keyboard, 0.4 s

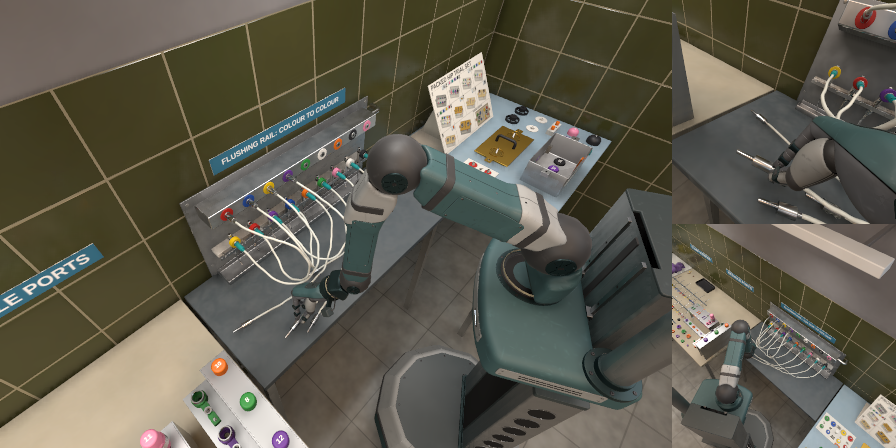R -92 929 472, -21 93 -30, -81 1 59, 0, tips 16 36 126, 16 53 126, 6 45 63. Base. Camera 983, 1 75 66, 100 -1 0

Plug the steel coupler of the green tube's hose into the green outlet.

> d19 r52 s20 k2 l3
